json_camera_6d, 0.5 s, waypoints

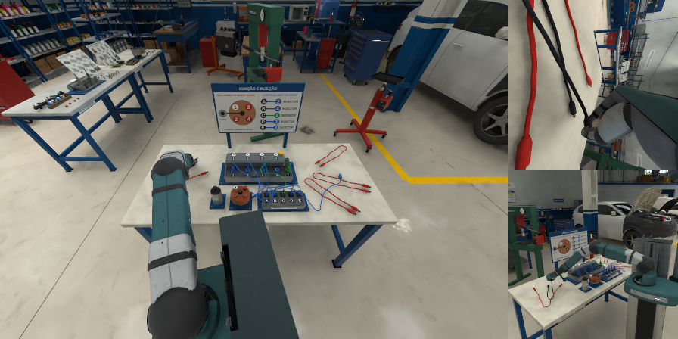R -374 -55 1124, 35 4 94, -88 -34 34, 3, tips 15 34 124, 16 59 125, 7 45 63. Base. Head -103 45. Camera 1628, 0 -71 -71
{"arm": {"position": [-0.374, -0.055, 1.124], "rotation": [-0.336, 0.938, 0.081, -0.875, -0.343, 0.341], "gripper": 0.003, "thumb": [0.015, 0.034, 0.124], "index": [0.016, 0.059, 0.125], "middle": [0.007, 0.045, 0.063]}, "base": [0.000, 0.000, 0.000], "head": [-1.793, 0.788]}

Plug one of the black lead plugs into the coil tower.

{"arm": {"position": [-0.344, -0.041, 1.067], "rotation": [-0.667, 0.745, -0.010, -0.699, -0.622, 0.353], "gripper": 0.000, "thumb": [0.017, 0.053, 0.117], "index": [0.019, 0.041, 0.118], "middle": [0.007, 0.045, 0.063]}, "base": [0.000, 0.000, 0.000], "head": [-1.792, 0.788]}
